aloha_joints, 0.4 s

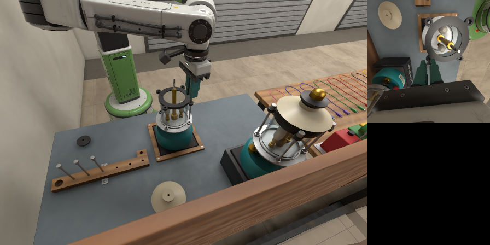R joints 51 105 -90 105 -76 86 148, 757 24 287, 0 -1 -100, -100 8 0, 12. Torso joints 447. Base. Camera 1107 -257 637, -54 39 -75, 55 83 4
[0.893, 1.834, -1.571, 1.834, -1.318, 1.510, 2.586, 0.12, 0.447, 0.000, 0.000, 0.000]

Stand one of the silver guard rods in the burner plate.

[0.888, 1.790, -1.603, 1.846, -1.371, 1.487, 2.599, 0.09, 0.447, 0.000, 0.000, 0.000]
